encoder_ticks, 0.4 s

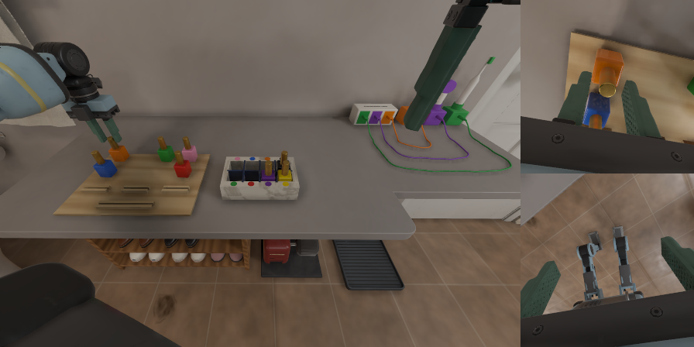R joints 161 26 -85 93 -53 108 -105, 423 -100 328, 0 0 -100, 0 -100 0, 110. L joints 132 65 -92 52 89 -98 8, 533 640 89, 0 0 -100, 35 -94 0, 34. Torso joints 317. Base. Camera 220 30 404, 69 27 -67, 36 -93 0
3881,2342,1080,3105,1444,3275,849,110,3554,2792,1004,2644,3062,936,2134,34,317,0,0,2048

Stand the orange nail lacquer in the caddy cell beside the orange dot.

3881,2342,1080,3105,1444,3275,849,110,3541,2796,1006,2650,3064,949,2136,34,317,0,0,2048
